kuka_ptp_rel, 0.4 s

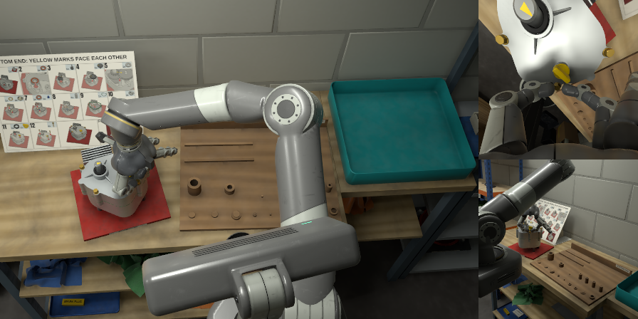R joints 14 59 67 97 -81 78 92, 553 293 164, 0 0 -100, 73 -69 0, 11, tips 0 -19 158, 30 124 157, 0 16 160, -30 125 157. Torso joints 866. Base. Camera -229 240 1441, 52 -15 -84, -21 -98 4

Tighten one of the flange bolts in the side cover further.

PTP_REL {A1 0.00, A2 0.01, A3 -0.02, A4 -0.04, A5 0.02, A6 -0.01, A7 -0.05}
GRIP(0.0)
SET_thumb({thumb_x 0.0, thumb_y 1.2, thumb_z 0.7})
SET_middle({middle_x 0.0, middle_y -8.0, middle_z 0.0})
